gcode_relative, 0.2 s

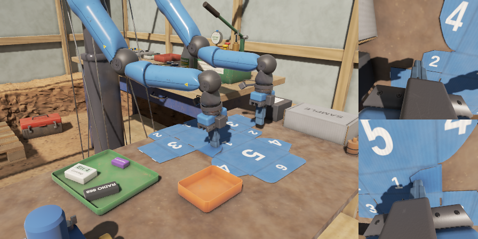R 601 -46 22, 3 17 -99, -15 -97 -17, 0. L 639 209 38, 0 -1 -100, -15 -99 1, 0. Base. Camera 1081 -767 440, -62 70 -36, 75 66 0

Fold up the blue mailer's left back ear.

T1 G91 G1 X0.0 Y0.0 Z0.0 A0.0 B0.0 C0.0 S0.1
T2 G91 G1 X1.3 Y3.2 Z-13.2 A0.6 B-0.1 C0.0 S0.2
